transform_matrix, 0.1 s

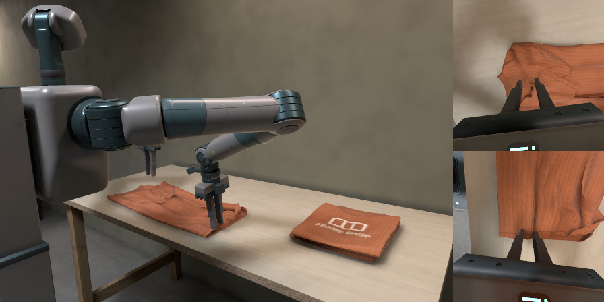R 467 -210 27, 12 0 -99, 99 -1 12, 24. L 607 336 101, 0 0 -100, -1 -100 0, 34. Base. Camera -355 -938 503, 76 62 -19, 63 -78 -3
right matrix: 0.009 0.992 0.123 0.467 1.000 -0.009 0.000 -0.210 0.001 0.123 -0.992 0.027; gripper: 0.024
left matrix: 1.000 -0.011 -0.001 0.607 -0.011 -1.000 0.001 0.336 -0.001 -0.001 -1.000 0.101; gripper: 0.034
base: 0.000 0.000 0.000

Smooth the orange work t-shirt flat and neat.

right matrix: 0.009 0.995 0.096 0.485 1.000 -0.008 -0.003 -0.210 -0.002 0.096 -0.995 0.025
left matrix: 1.000 -0.011 -0.001 0.607 -0.011 -1.000 0.000 0.336 -0.001 0.000 -1.000 0.101
